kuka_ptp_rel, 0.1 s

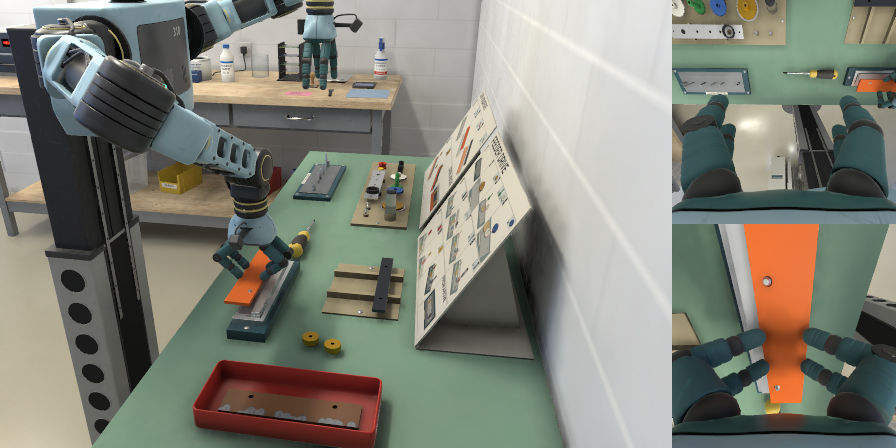R joints 89 49 -126 125 -113 61 84, 329 -172 49, -1 0 -100, -100 2 1, 32, tips 19 -24 109, 19 24 110, -19 25 110, -19 -23 109. L joints 113 58 -90 121 -69 100 -26, 381 199 355, 0 0 -100, 0 -100 0, 112, tips 19 66 131, 19 -66 131, -19 -66 131, -19 66 131. Torso joints 838. Base. Camera 638 -1050 577, -16 90 -41, 98 18 0

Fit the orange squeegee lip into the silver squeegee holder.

R: PTP_REL {A1 -0.60, A2 -0.28, A3 -0.07, A4 -0.55, A5 -0.45, A6 -0.35, A7 0.08}
R: GRIP(16.7)
